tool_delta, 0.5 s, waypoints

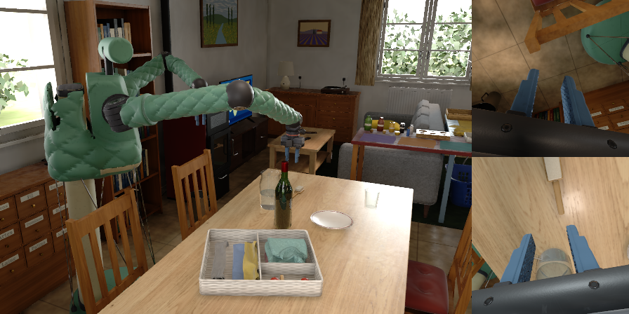R 286 610 1916, 0 100 0, 86 0 -50, 40. L -201 479 2191, -1 100 0, -85 0 -52, 29. Base. Camera 811, 0 30 95, 100 0 0

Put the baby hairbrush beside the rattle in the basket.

R522520633500500500500 L500500500500500500500 B500500500
